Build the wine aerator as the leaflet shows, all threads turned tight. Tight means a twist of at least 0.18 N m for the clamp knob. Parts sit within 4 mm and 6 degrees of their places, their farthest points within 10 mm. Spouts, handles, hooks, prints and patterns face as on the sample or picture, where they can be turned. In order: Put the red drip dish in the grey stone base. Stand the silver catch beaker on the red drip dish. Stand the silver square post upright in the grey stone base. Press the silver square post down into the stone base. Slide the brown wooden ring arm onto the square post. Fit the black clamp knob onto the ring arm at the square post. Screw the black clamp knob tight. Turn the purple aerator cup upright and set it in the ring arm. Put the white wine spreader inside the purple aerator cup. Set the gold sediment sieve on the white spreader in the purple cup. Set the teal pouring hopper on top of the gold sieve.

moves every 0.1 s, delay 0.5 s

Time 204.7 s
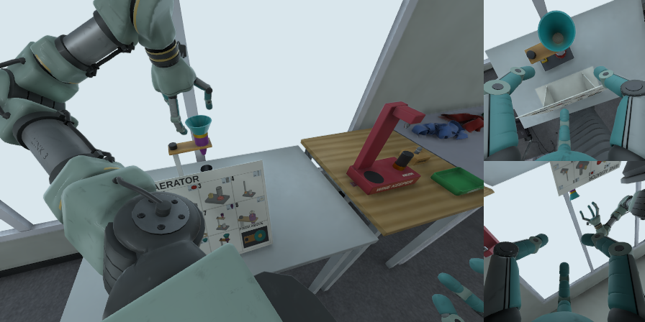C541 R576576269445500583449421466060t500462646i533519646m467519647e599615162 L463557365504594534590482540102t500559647i551471647m449471647e402535327 E556540

hold
hold
hold
hold
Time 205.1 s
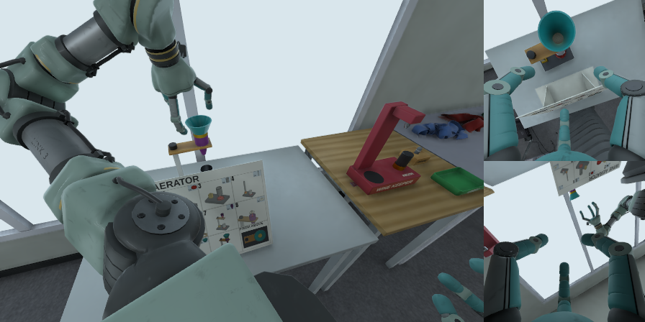C541 R576576269445500583449421466060t500462646i533519646m467519647e599615162 L463557365504594534590482540102t500559647i551471647m449471647e402535327 E556540

done
